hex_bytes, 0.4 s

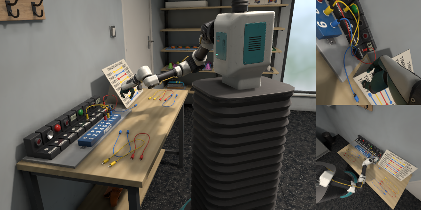R -210 490 1530, -10 89 45, -99 -12 2, 15, tips 15 26 124, 15 68 125, 7 44 74, -10 40 66, -22 39 60. Base. Camera 1307, -1 34 94, 100 3 0

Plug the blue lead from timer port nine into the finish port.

57F69E9B99E6998A4FD94800800800800800800800800800800800800800800800800800800
